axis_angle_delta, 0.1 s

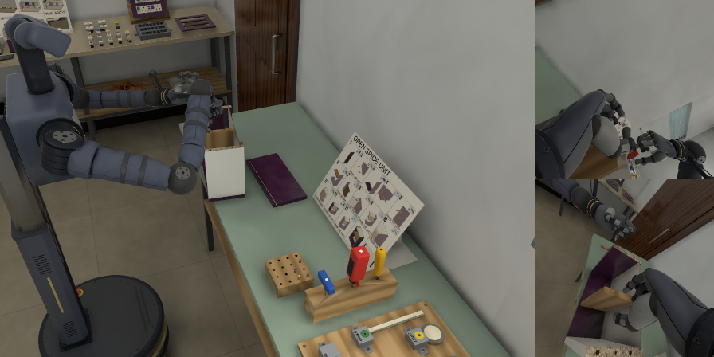R 550 -8 1146, 6 -2 -100, 43 90 1, 25, tips 15 20 124, 15 77 126, 6 44 74, -10 41 66, -21 39 60. L 550 189 1176, 12 -94 33, -99 -14 -4, 11, tips 18 -29 106, 18 -66 108, 6 -43 74, -9 -40 66, -22 -40 59. Base. Camera 164 -1445 2086, 31 72 -63, 92 -39 1

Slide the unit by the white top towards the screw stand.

right position: -0.1 -4.0 0.2; rotation: -0.24 -0.57 0.79 8.9; gripper: 2.5; thumb: 0.0 -0.1 0.0; index: 0.0 -0.3 -0.1; middle: 0.0 0.0 0.0; little: 0.0 0.0 0.0
left position: -0.1 -0.1 0.1; rotation: 0.92 -0.38 0.10 0.1; gripper: 1.1; thumb: 0.0 0.0 0.0; index: 0.0 0.1 0.0; middle: 0.0 0.0 0.0; ring: 0.0 0.0 0.0; little: 0.0 0.0 -0.1
base: 0.0 0.0 0.0
